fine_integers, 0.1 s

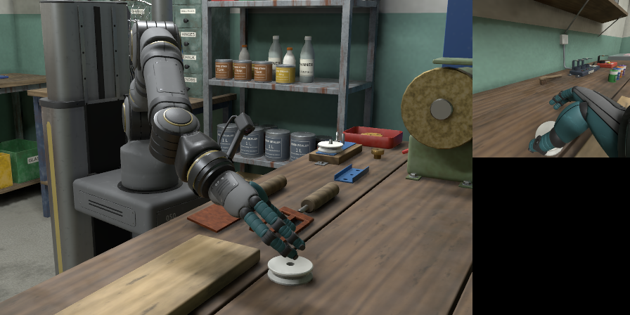R 656 -275 53, 62 46 -63, 65 -75 9, 68, tips 13 -1 104, 18 80 105, 4 80 105. Base. Camera 1025 -797 312, -64 73 -25, 75 66 0
65604,-27522,5323,-24634,-9766,-12204,6813,1286,-99,10442,1770,7977,10535,369,7973,10534,0,0,0

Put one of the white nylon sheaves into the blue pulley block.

65815,-27897,3935,-24756,-9698,-12294,6796,1307,-87,10443,1782,8016,10539,377,8035,10537,-7,22,-2
